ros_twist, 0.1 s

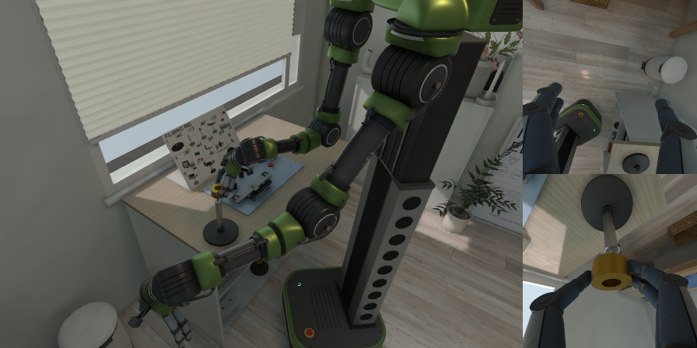R 538 -62 1035, 50 12 -85, -22 98 1, 43, tips 0 -30 144, 12 30 146, -12 30 146. L 671 438 1019, 9 3 -100, 79 -61 6, 126, tips 0 75 145, 12 -74 147, -12 -74 147. Base. Camera 465 862 1803, -7 -79 -60, -100 9 1

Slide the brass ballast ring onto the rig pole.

right_twist: {linear: {x: 0.010, y: 0.001, z: -0.062}, angular: {x: 0.00, y: 0.00, z: 0.00}}
right_gripper: {position: 0.028}
right_thumb: {thumb_x: 0.000, thumb_y: 0.000, thumb_z: 0.000}
right_index: {index_x: 0.000, index_y: 0.000, index_z: 0.000}
right_middle: {middle_x: 0.000, middle_y: 0.000, middle_z: 0.000}
left_twist: {linear: {x: 0.000, y: 0.000, z: 0.000}, angular: {x: 0.00, y: 0.00, z: 0.00}}
left_gripper: {position: 0.126}
left_thumb: {thumb_x: 0.000, thumb_y: 0.000, thumb_z: 0.000}
left_index: {index_x: 0.000, index_y: 0.000, index_z: 0.000}
left_middle: {middle_x: 0.000, middle_y: 0.000, middle_z: 0.000}
cmd_vel: {linear: {x: 0.000, y: 0.000}, angular: {z: 0.00}}
